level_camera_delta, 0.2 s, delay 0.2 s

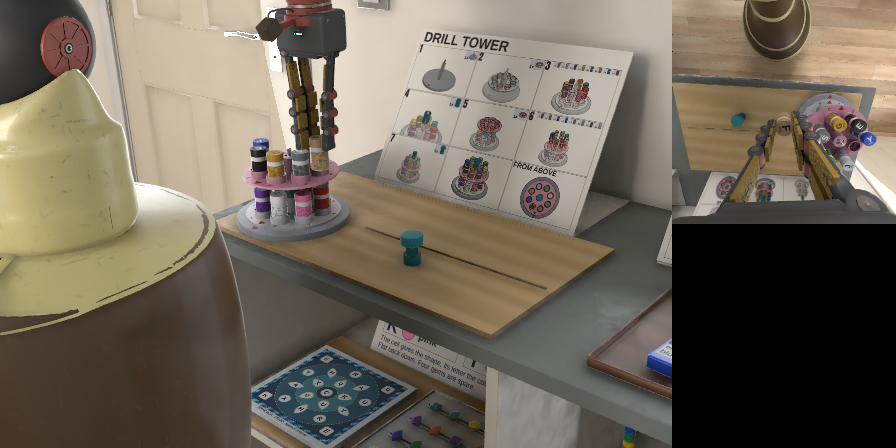R -44 354 1151, 1 100 0, -78 1 62, 25. Base. Camera 550, -2 40 92, 100 5 0

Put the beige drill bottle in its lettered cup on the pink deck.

R460484602500514501492 B500500500
